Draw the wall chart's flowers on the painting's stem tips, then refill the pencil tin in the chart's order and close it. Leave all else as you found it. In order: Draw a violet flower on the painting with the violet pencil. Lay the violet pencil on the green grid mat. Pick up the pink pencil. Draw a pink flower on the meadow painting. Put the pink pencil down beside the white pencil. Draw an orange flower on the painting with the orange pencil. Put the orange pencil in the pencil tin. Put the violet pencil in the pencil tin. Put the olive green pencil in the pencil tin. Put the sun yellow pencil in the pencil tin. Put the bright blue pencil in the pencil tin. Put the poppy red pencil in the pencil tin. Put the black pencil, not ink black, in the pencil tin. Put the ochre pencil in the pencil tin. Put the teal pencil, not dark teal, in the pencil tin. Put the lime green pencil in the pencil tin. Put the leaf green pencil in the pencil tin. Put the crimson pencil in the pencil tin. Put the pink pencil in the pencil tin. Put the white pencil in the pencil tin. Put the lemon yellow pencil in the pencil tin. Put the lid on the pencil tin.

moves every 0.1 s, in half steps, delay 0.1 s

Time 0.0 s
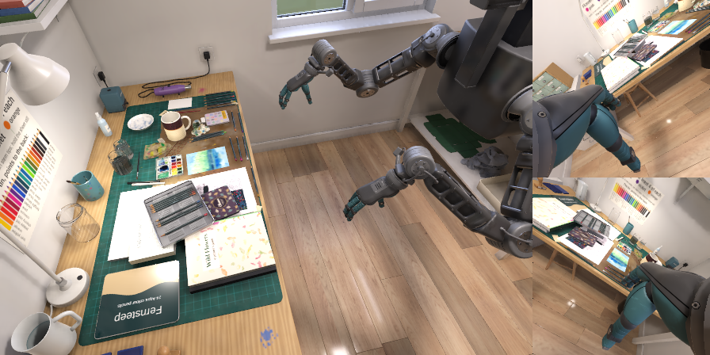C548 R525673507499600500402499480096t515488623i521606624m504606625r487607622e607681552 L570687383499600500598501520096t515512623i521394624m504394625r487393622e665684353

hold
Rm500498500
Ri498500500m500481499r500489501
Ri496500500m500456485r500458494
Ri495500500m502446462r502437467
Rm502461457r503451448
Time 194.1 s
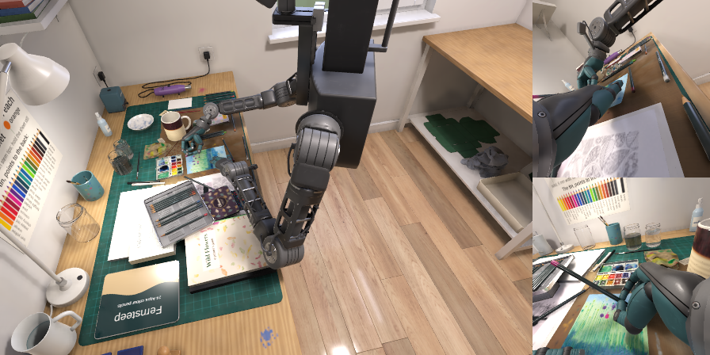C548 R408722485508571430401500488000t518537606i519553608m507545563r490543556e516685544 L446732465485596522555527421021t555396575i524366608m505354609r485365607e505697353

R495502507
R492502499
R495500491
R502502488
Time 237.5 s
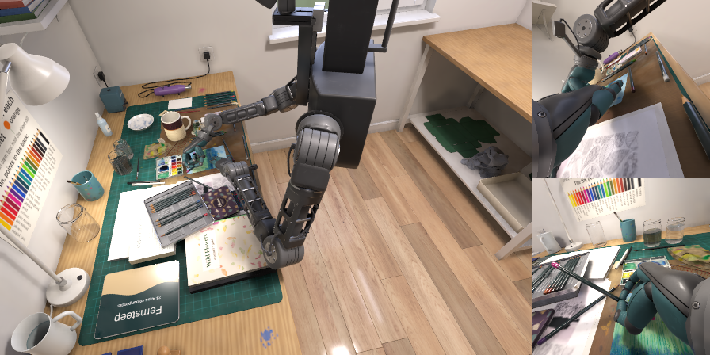C548 R412722465509571430401501488000t518537605i519553608m507545563r490543556e516688539 L446733465485596522555527421021t555396575i524366607m505353609r485364607e505697353

hold
hold
hold
L507524493
hold
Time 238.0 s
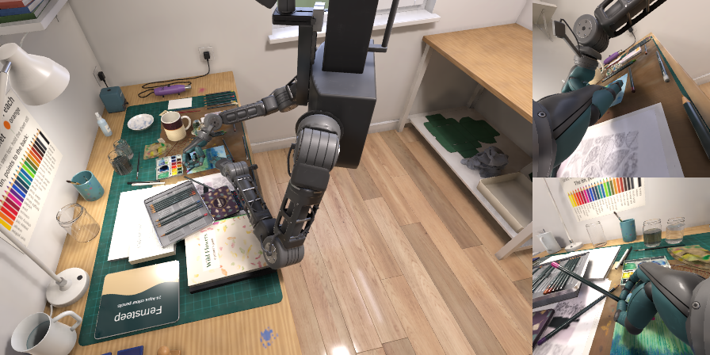C548 R412722465509571430401501488000t518537605i519553608m507545563r490543556e516688539 L446733465485596522555527421021t555396575i524366607m505353609r485364607e505697353

R502502498
R499502496
R499502494
hold
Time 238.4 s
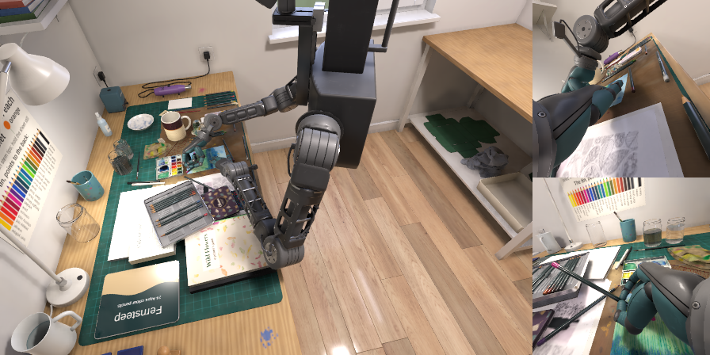C548 R412722464509571430401501488000t518537605i519553608m507545563r490543556e515688538 L446733465485596522555527421021t555396575i524366607m505353609r485364607e505697353

R506502497
hold
R504502501
R501500504
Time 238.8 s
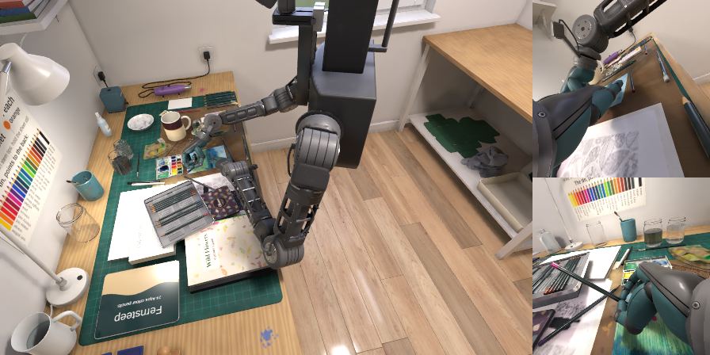C548 R412722464509571430401501488000t518537605i519553608m507545563r490543556e515688538 L446733465485596522555527421021t555396575i524366607m505353609r485364607e505697353

hold
R500502498
R501502494
R503502493
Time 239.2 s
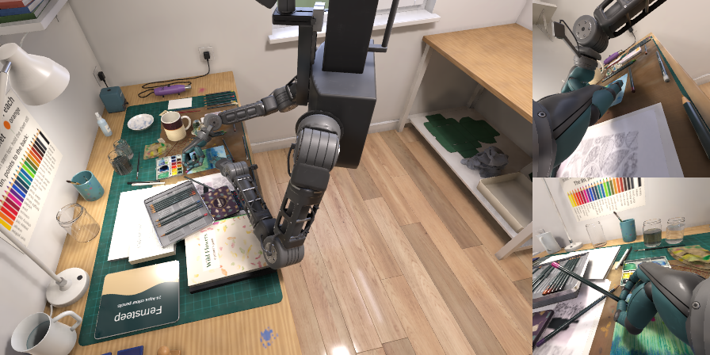C548 R412722464509571430401501488000t518537605i519553608m507545563r490543556e515688538 L446733465484596522555527421021t555396575i524366607m505353609r485364607e505697353

R506502497
R508502501
R507502503
R501502504
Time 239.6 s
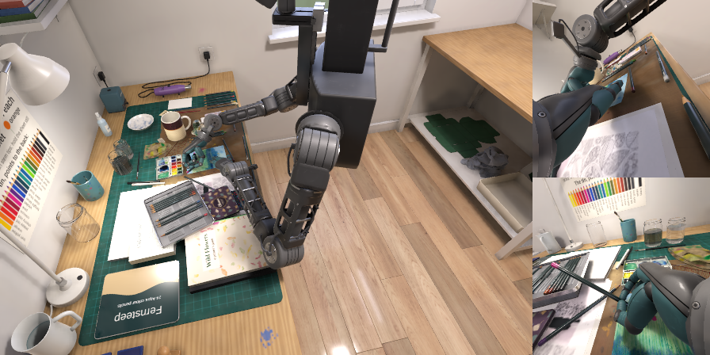C548 R412722464509571430401501488000t518537605i519553608m507545563r490543556e516688538 L446733465485596522555527421021t555396575i524366607m505353609r485364607e505697353

R498502500
R497500496
R501500494
R505502493
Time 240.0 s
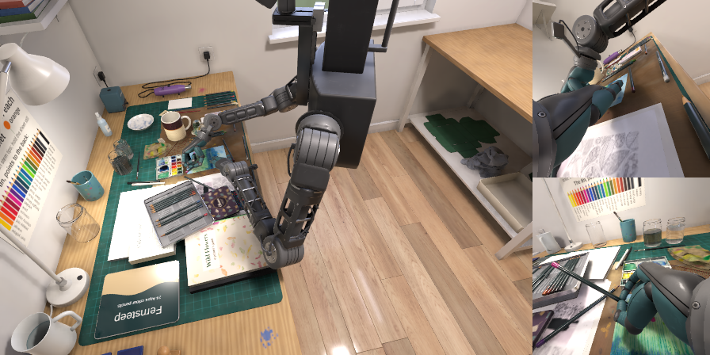C548 R411722464509571430401501488000t518537605i519553608m507545563r490543556e515688538 L446733465485596522555527421021t555396575i524366607m505353609r485364607e505697353

R507502495
R508502501
R507502505
R501502506
